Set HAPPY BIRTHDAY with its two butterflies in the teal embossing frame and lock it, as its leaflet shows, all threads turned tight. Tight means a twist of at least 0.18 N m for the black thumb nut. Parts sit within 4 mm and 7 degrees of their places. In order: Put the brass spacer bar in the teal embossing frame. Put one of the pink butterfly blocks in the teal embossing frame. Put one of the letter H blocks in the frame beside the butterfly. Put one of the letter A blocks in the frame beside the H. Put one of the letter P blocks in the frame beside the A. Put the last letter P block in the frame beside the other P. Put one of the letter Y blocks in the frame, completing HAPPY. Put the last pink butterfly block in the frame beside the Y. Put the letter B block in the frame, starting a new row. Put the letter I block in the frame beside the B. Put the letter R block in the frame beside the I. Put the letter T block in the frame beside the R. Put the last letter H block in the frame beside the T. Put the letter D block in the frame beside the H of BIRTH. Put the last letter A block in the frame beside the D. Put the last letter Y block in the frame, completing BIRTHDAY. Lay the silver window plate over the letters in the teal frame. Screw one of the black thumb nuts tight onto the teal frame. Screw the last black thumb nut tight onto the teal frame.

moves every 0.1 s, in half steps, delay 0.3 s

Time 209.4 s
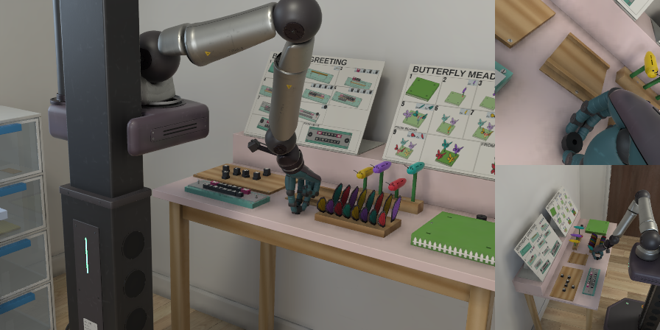C516 R533641656500600500560500580017t514529624i525562625m507561625r490540560l479540554e522515584

R497478500
R497460500r499501499l500501499
R497448502
R494446505500494500500
R486452508500486500500r500501499
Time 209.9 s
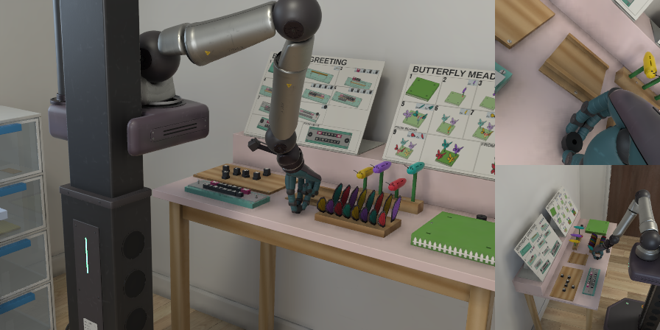C516 R533639656500600500560500580017t515529624i524562626m507561625r490541558l479541552e522514584

R474470515500474500500
R466486521500462500500
R458498527500456500500
R457502529500452500500
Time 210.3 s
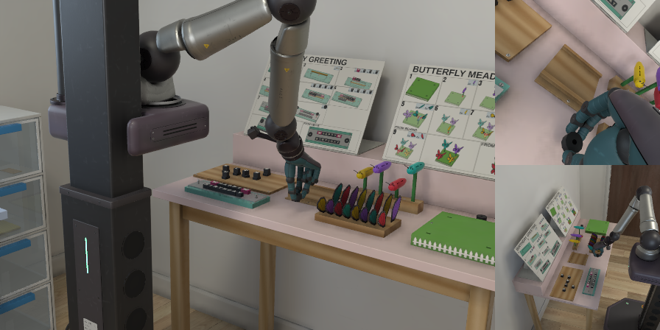C516 R532632656500600500559500581017t515529624i524562626m507561625r490541557l478542551e519505585

R456502531500452500500
R457502529500450500500
R456502528500450500500
R456502528500452500500
